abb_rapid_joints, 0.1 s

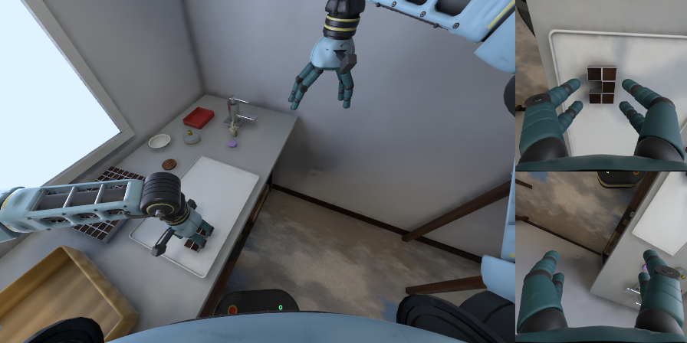R joints 126 28 -112 69 -60 98 127, 539 -182 1135, 0 0 -100, 0 100 0, 112, tips 19 -66 131, 19 66 131, -19 66 131, -19 -66 131. L joints 81 60 -100 137 -107 81 144, 316 172 854, 0 0 -100, 42 91 0, 56, tips 19 36 131, 19 -36 131, -19 -36 131, -19 36 131. Torso joints 673. Base. Camera 129 -4 1367, 62 -3 -78, -5 -100 0
T_ROB_R: MoveAbsJ [125.9,28.2,-112.3,69.2,-59.7,97.7,126.9], vmax, fine, tool0;
T_ROB_R: g_MoveTo 111.7;
T_ROB_R: Set_thumb [18.6,-65.8,131.2];
T_ROB_R: Set_index [18.6,65.7,131.2];
T_ROB_R: Set_middle [-18.6,65.7,131.2];
T_ROB_R: Set_ring [-18.6,-65.7,131.2];
T_ROB_L: MoveAbsJ [80.9,59.9,-100.5,137.0,-106.8,81.1,143.8], vmax, fine, tool0;
T_ROB_L: g_MoveTo 56.0;
T_ROB_L: Set_thumb [18.5,36.1,131.3];
T_ROB_L: Set_index [18.6,-36.1,131.2];
T_ROB_L: Set_middle [-18.6,-35.7,131.0];
T_ROB_L: Set_ring [-18.6,35.8,130.7];
Set_torso [673.1];
Set_base [0.0,0.0,0.0];

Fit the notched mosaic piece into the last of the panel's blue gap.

T_ROB_L: MoveAbsJ [79.7,59.7,-101.3,136.4,-108.7,80.1,143.9], vmax, fine, tool0;
T_ROB_L: g_MoveTo 55.9;
T_ROB_L: Set_thumb [18.5,36.3,131.3];
T_ROB_L: Set_index [18.6,-35.8,131.2];
T_ROB_L: Set_middle [-18.6,-36.0,131.0];
T_ROB_L: Set_ring [-18.6,36.2,130.7];
Set_base [0.1,0.0,0.0];
